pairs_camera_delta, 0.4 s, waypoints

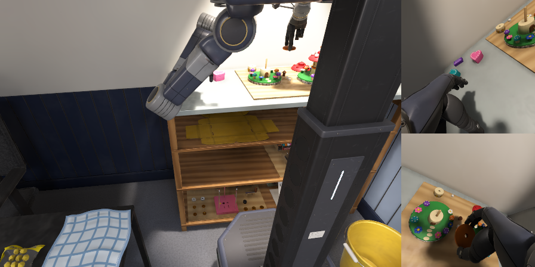R 405 -397 1037, 2 88 48, 24 -47 85, 51, tips 15 12 125, 24 79 125, 6 79 125, -10 42 57, -22 41 52. L 36 -253 971, 3 83 55, 11 54 -83, 96, tips 15 12 123, 21 -106 124, 4 -106 125, -13 -107 122, -28 -104 102. Base. Camera 1303, -3 -83 -55

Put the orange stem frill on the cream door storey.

R: position x=-65 y=-5 z=+62 rotation rx=+0.2 ry=-8.8 rz=-5.6 grip=-15 thumb thumb_x=+0 thumb_y=+10 thumb_z=-1 index index_x=-1 index_y=-4 index_z=-1 middle middle_x=+0 middle_y=-5 middle_z=-1 ring ring_x=+0 ring_y=+1 ring_z=-1 little little_x=+1 little_y=+0 little_z=+0 | L: position x=+1 y=+0 z=+0 rotation rx=+0.1 ry=+0.0 rz=+0.0 | base forward=+0 left=+0 turn_left=+0.0
